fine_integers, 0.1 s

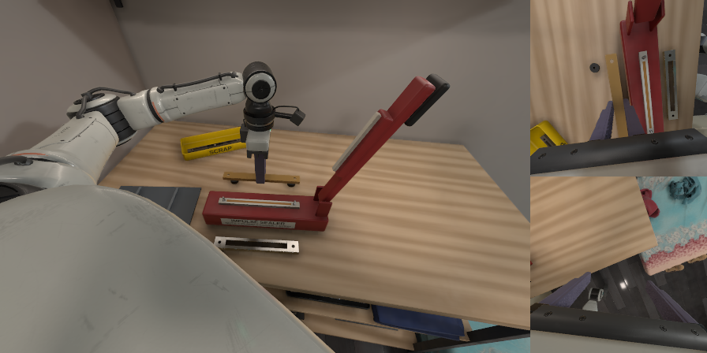R 518 -300 245, 0 0 -100, 0 -100 0, 128. L 438 325 100, 0 0 -100, -81 -58 -1, 23. Base. Head 40 46. Camera 132 52 517, 53 45 -72, 64 -77 0
51830,-30043,24544,31416,4,-7,12800,43827,32472,10034,-27892,14360,-37,2297,0,0,0,6985,7998

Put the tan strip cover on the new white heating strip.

51806,-30052,24571,31417,3,2,12800,40378,29935,11036,-27964,14324,13,1810,6,0,-1,6985,7997
